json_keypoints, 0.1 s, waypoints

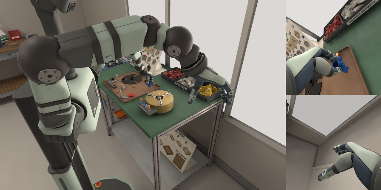R 525 -248 458, 0 0 -100, 100 0 0, 81, tips 13 -10 103, 18 89 104, 3 89 105, -11 90 102. L 410 588 66, 0 0 -100, -59 -81 0, 20, tips 13 -22 104, 20 -54 105, 5 -56 105, -8 -36 47. Base. Camera 336 -665 762, 1 84 -54, 100 -6 -7
{"right": {"points": [525.1, -247.7, 578.3, 474.6, -247.9, 458.4, 575.2, -247.9, 458.2], "thumb": [12.5, -10.3, 103.3], "index": [17.8, 89.0, 104.3], "middle": [3.3, 89.5, 105.3], "ring": [-10.5, 89.9, 102.2]}, "left": {"points": [410.1, 588.0, 185.8, 398.0, 572.0, 65.8, 421.6, 604.5, 65.8], "thumb": [12.5, -22.5, 104.4], "index": [20.1, -54.4, 105.3], "middle": [4.7, -56.0, 105.0], "ring": [-8.2, -35.5, 47.4]}, "base": [0.0, 0.0, 0.000]}

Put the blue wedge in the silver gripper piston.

{"right": {"points": [524.8, -247.5, 578.0, 474.4, -247.6, 458.1, 575.0, -247.6, 458.0]}, "left": {"points": [418.4, 568.2, 205.8, 411.1, 557.1, 85.9, 426.1, 578.3, 85.8], "thumb": [13.5, -35.8, 100.6], "index": [19.2, -48.1, 103.4], "middle": [4.7, -49.4, 103.0], "ring": [-8.1, -35.1, 47.7]}, "base": [-0.1, 0.1, 0.000]}
